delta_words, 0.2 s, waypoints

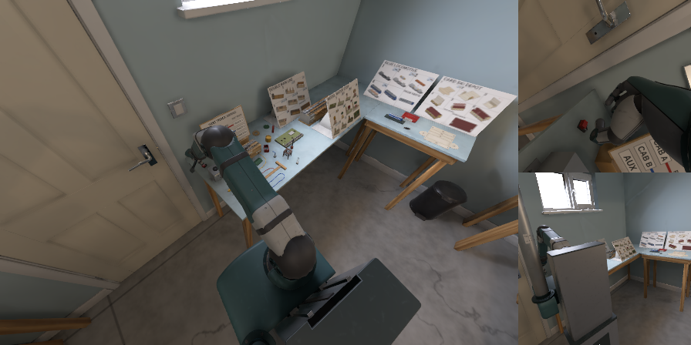R -360 756 692, 6 95 31, -82 -13 55, 20, tips 17 23 107, 17 71 108, 7 43 74. Base. Camera 858, 0 78 62, 100 0 0

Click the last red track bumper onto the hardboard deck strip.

R right 3 down 14 away 31 tipnear 1 ccw 3 tipright 5 close 1t500500500i500499500m500500499 B500500500
